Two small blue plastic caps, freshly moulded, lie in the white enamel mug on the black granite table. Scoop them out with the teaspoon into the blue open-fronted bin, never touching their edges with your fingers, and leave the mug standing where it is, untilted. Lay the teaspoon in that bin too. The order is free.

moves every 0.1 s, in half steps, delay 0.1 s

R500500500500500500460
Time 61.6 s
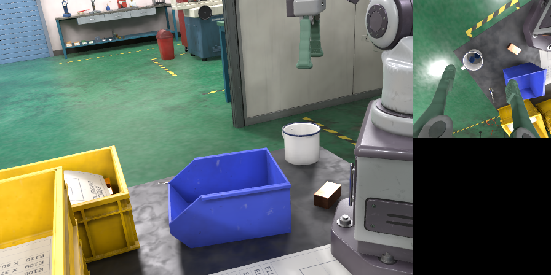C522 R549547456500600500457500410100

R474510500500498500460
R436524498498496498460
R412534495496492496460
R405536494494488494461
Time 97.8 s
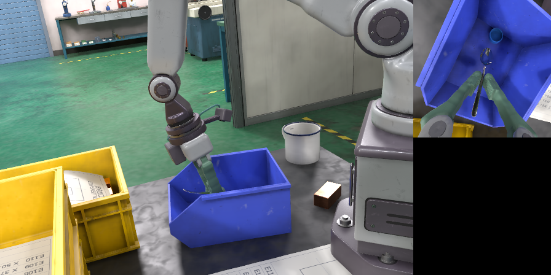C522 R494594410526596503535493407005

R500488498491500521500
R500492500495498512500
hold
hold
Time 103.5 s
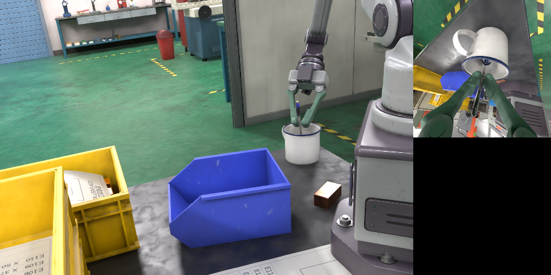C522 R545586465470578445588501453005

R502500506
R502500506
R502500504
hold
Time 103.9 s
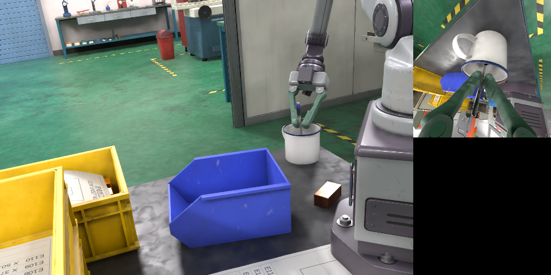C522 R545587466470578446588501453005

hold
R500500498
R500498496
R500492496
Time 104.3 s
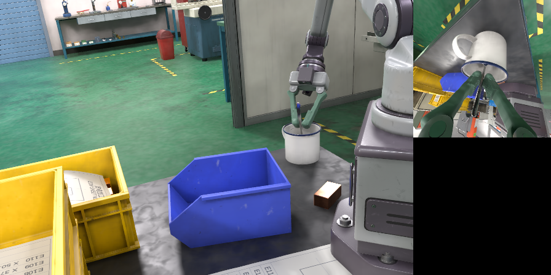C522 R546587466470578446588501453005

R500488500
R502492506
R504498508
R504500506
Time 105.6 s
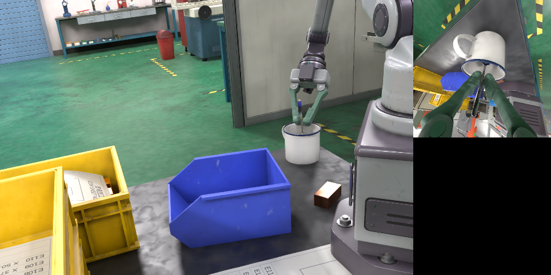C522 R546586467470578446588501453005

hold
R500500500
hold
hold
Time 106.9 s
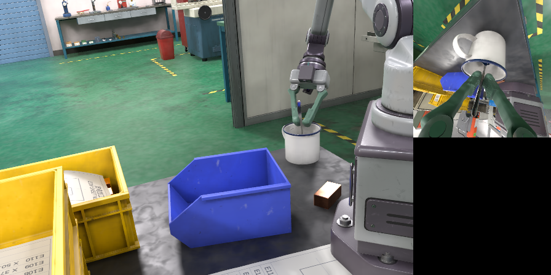C522 R546586467470578446588501453005

R498502494
R500502494
R500502496
R498504498
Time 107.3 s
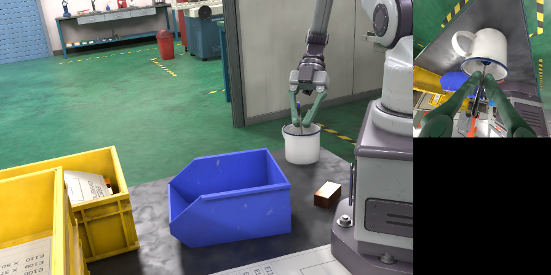C522 R545586465470578446588501453005

hold
R500504500
R500504502
R502504502
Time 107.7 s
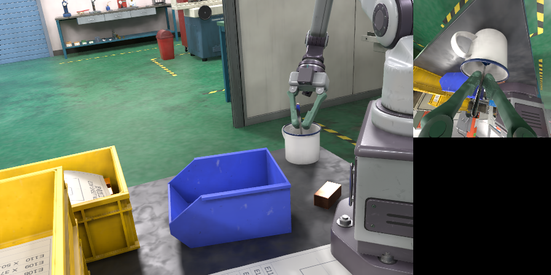C522 R545587465470578446588501453005

R502504504
R502502506
R502502504
hold
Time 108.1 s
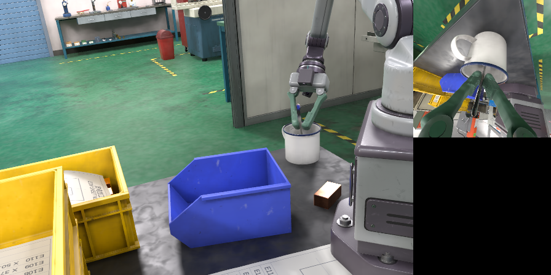C522 R546588466470578446588501453005

hold
hold
R498500498508500496500
R498502496513500491500
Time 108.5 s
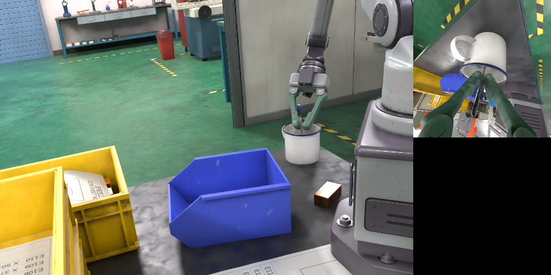C522 R546588466470579446588501453005

R498502494515500491500
R498502494515500491500
R498504496515500491500
R500504500515500491500
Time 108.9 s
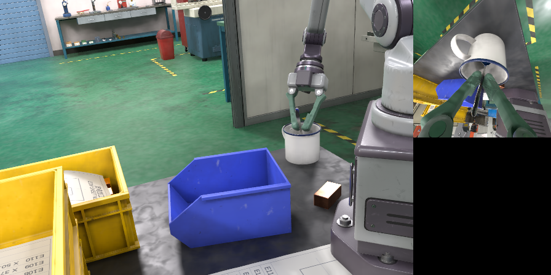C522 R545588465475586456588501453005

R502502504512500493500
R502500504
R500500504502500498500
R500498500
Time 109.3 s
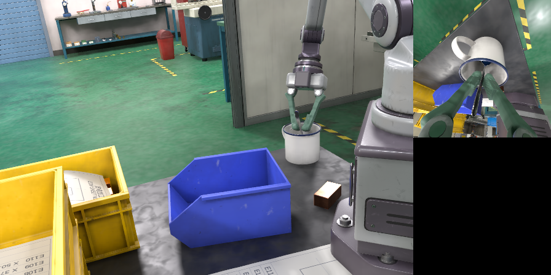C522 R546589466479590462588501453005

R498498496500500502500
R498498494498500502500
R496498492
R496500492498500500500
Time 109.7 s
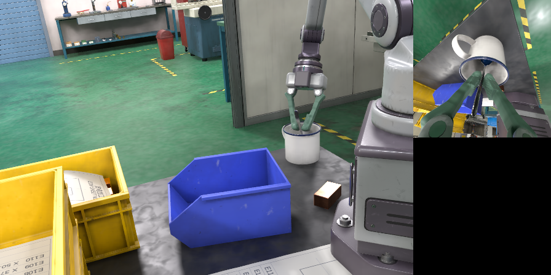C522 R545588465479590462588501453005

R498500494
hold
hold
hold
R500504502
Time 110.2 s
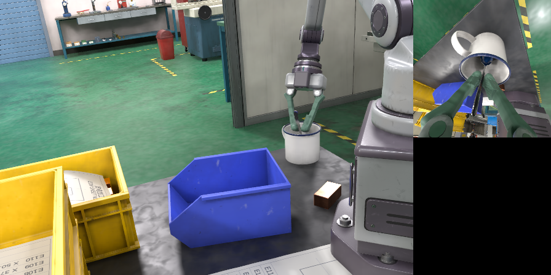C522 R545588464478590461588501453005

R500508502502500500500
R500506502
R502502504
R504500508
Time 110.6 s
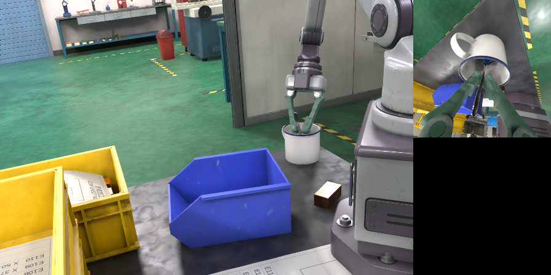C522 R545590464478590462588501453005

R506500508
R504500508
R502500508504500498500
R502502504506500496500
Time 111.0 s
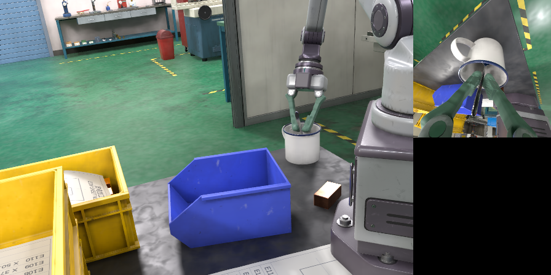C522 R546590466479590462588501453005

R500502500508500496500
R500502500512500493500
R498504496515500491500
R498506494519500489500
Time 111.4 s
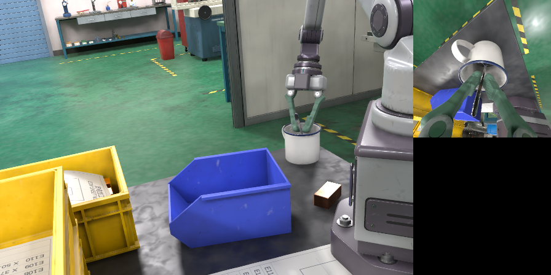C522 R546590466483593469588501453005

R496506494519500489500
R498504496512500493500
R498500498504500498500
hold
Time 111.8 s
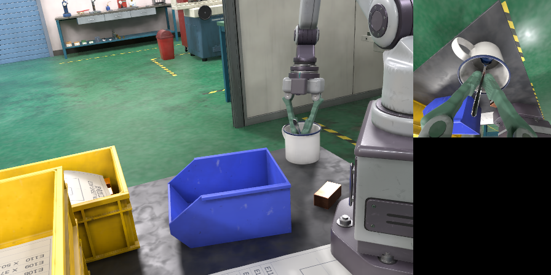C522 R545591465488597479588501453005

R500500500
hold
R502500500
R502498500504500498500
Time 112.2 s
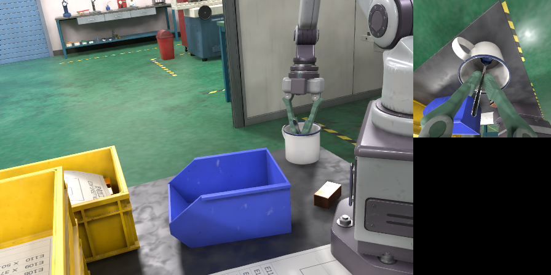C522 R545591465488597479588501453005

R500492498508500496500
R498486496512500493500
R496484494515500491500
R496484494517500491500
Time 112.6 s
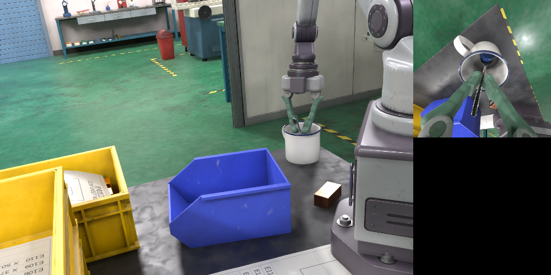C522 R545589464492599486588500453005

R498486492517500489500
R498488494515500489500
R498490496513500491500
R498494496512500493500
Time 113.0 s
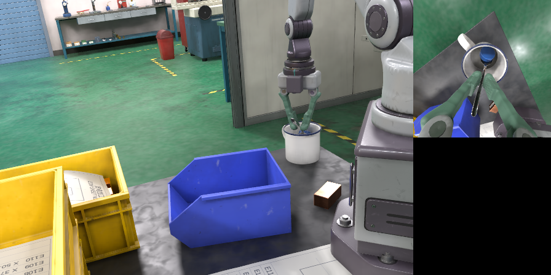C522 R544586463500600500588500453005

R498496496510500495500
R498496498508500496500
R500498498506500496500
R500498498506500498500
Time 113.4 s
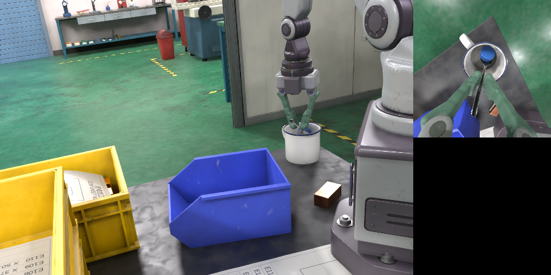C522 R544585463503600506588500453005

R500498498504500498500
R498498498504500498500
R498498500504500498500
R498498500504500498500
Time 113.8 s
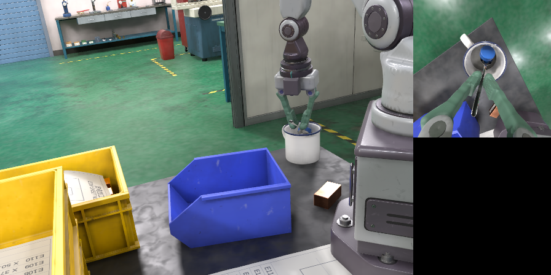C522 R544585462505599509588500453005

R500498498504502498500
hold
R500498498504500498500
hold
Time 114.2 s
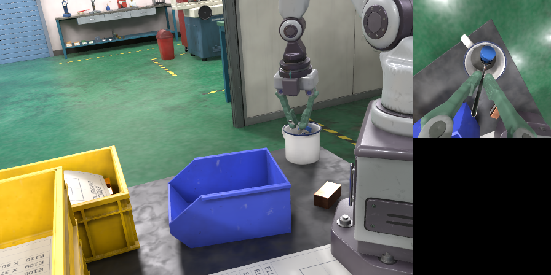C522 R544585462506599511588500453005

hold
R500500500502500500500
hold
hold
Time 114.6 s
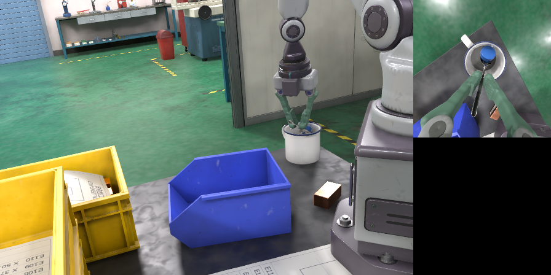C522 R543584462507599513588500453005

hold
hold
R500500500502500498500
R500500500504500498500
R500500498504500498500
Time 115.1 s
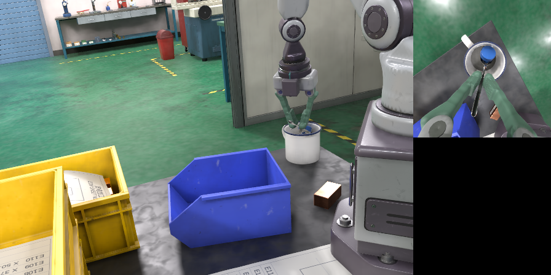C522 R543584462508599514588500453005

R500500498504500498500
R500500500506500498500
R500502498506500498500
R500502498506500498500
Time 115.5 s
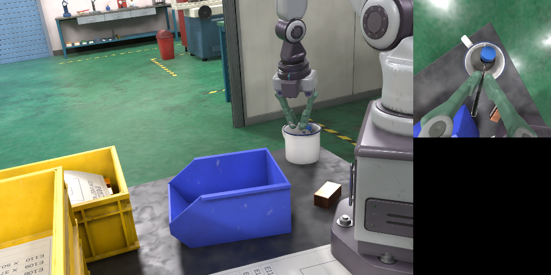C522 R544584462509598517588500453005

R500500498506500496500
R500500498508502496500
R500502498510502493500
R498502498512500493500
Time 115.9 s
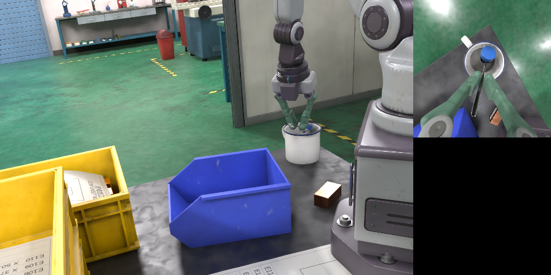C522 R543585461512597522588500452005

R498500498515500491500
R498498498517500491500
R498498496517500491500
R498500496515500491500
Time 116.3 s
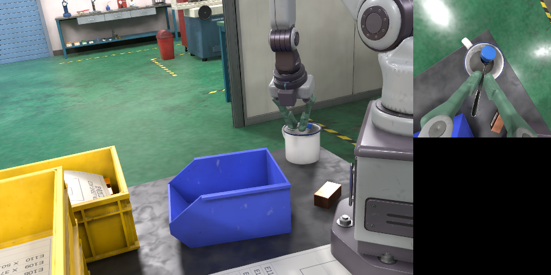C522 R543585461518593533588500453005

R498500498515500491500
R500498498517500491500
R500498496517500489500
R500498498517500489500
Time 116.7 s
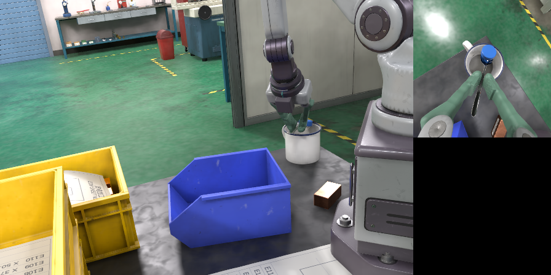C522 R543585460523587543588500453005

R500498498517500491500
R498496498517500491500
R498492498517500491500
R500488496515500491500
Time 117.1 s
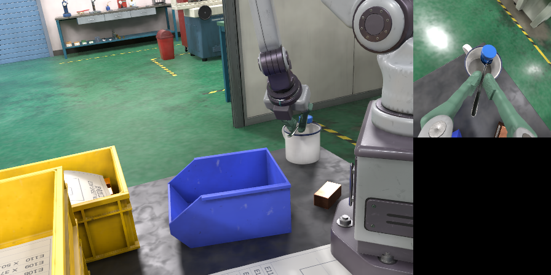C522 R542584460529579554588500453005

R500490498510500493500
hold
hold
hold
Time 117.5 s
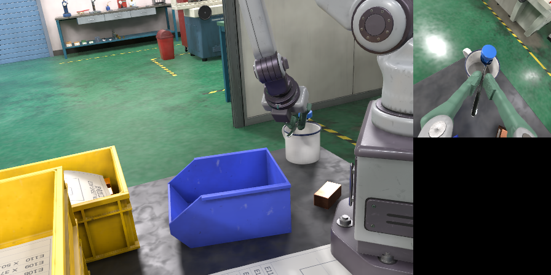C522 R542582459533573560588499453005

R498500498500502500500
R496498498
R492494496502504500500
R490490493502506498500
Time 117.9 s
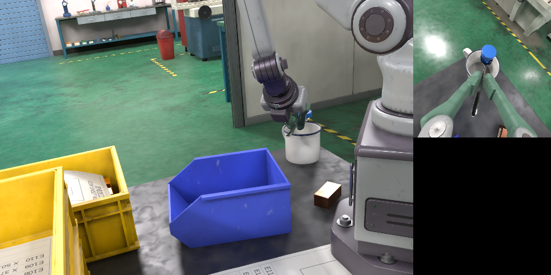C522 R542582459534573560588499452005

R487486491504508498500
R483484489504510498500
R477484485504512498500
R473486482504512498500
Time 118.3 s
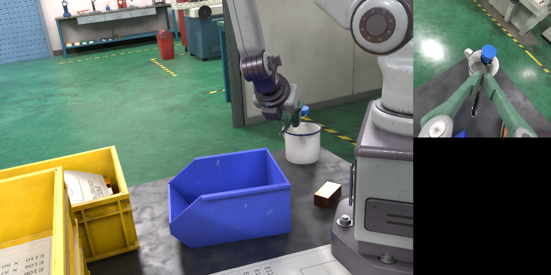C522 R539579457539571559584499446005

R468486476504512498500
R464488472502514498500
R460490468502514498500
R456494465500516500500
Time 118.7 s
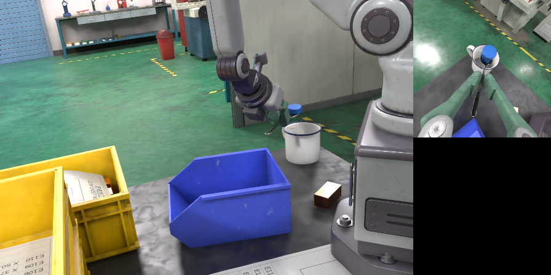C522 R531576452546569557578499438005

R454494463500516500500
R452496461500516500500
R451496457500516500500
R451498455498516500500
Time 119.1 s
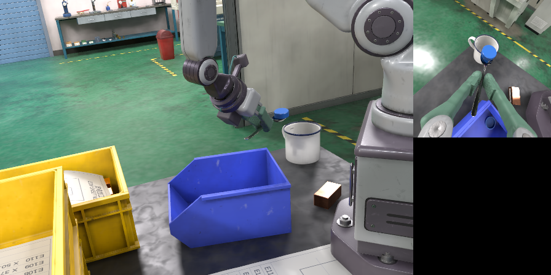C522 R520575442553568551569499428005

R451498453498516500500
R453498453500516500500
R453498451500518500500
R453498451498518502500
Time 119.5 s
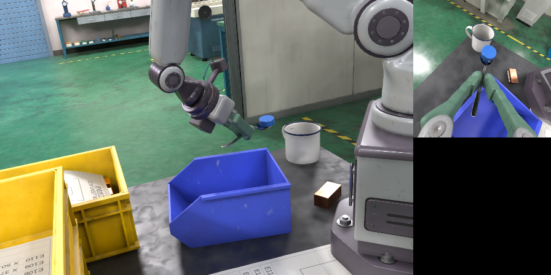C522 R511574433558568545561499421005

R455500451498516502500
R457500449498516502500
R457502451498516502500
R459508452498516502500
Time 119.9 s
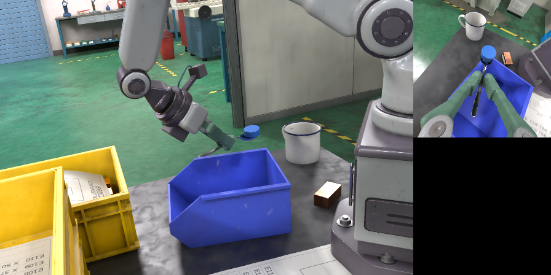C522 R501574422562569536551499414005

R463518456498514502500
R470528464498512504500
R479538477496508508500
R487546491497504510500
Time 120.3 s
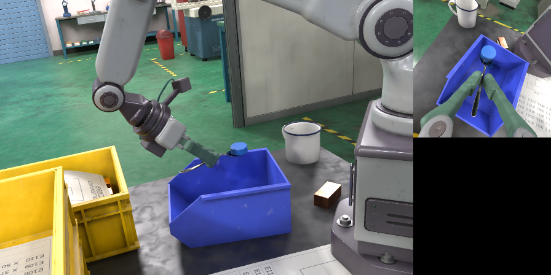C522 R494579413564571529542499409005

R494548498495500510500
R496544500495500510500
R498536500495500512500
R500530500495500514500
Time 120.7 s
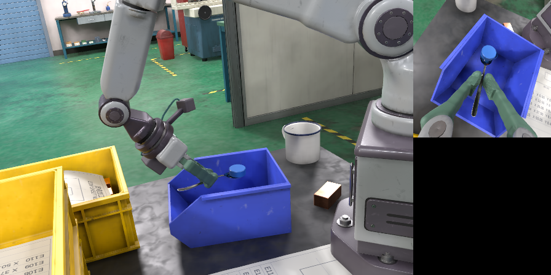C522 R492588412559577526542499409005

R500526500495500512500
R500520500495500512500
R500516500497500510500
R500512500496500508500
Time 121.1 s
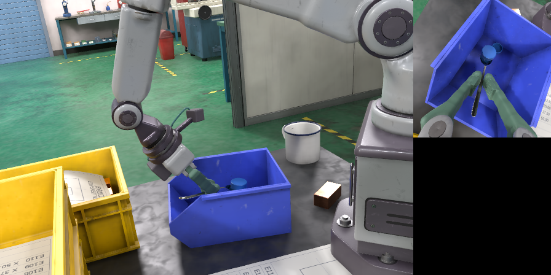C522 R492594412551583523542499409005

R502508500
R500504502498500504500
R500502502497500514500
R502498502495502524500
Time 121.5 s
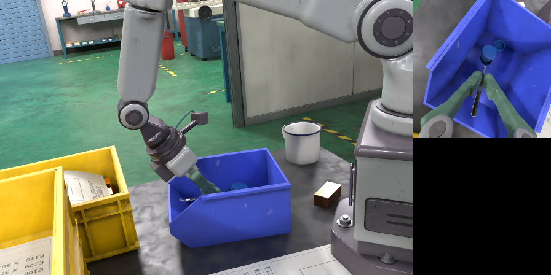C522 R492595412545587521542500409005

R502496502494502530500
R502496502494502530500
R502492502492502527500
R500488500489500523500
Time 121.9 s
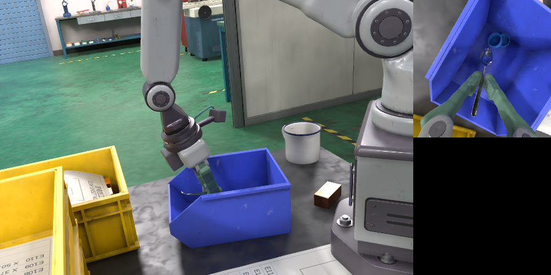C522 R493595413528595517540504409005

R500486500487498523500
R500486502489498521500
R500492502493500512500
R500498500
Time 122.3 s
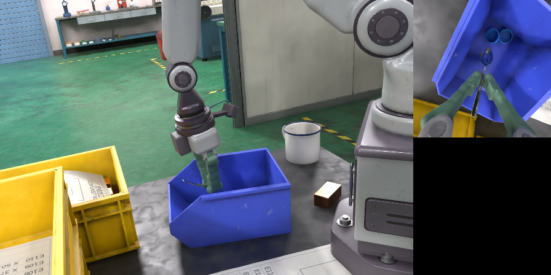C522 R493592413512599509540503408005

R500500500500500500500
hold
hold
R502504492501510490500
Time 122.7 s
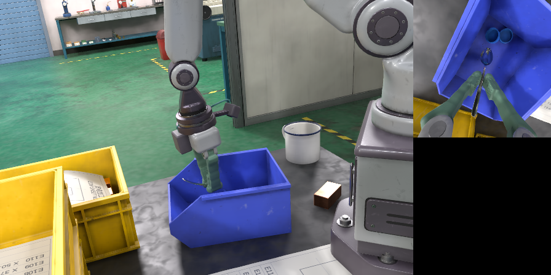C522 R493592413512599508540503408005

R503506486505520482500
R505508484507524478500
R505508486505524478500
R507510486503524476500
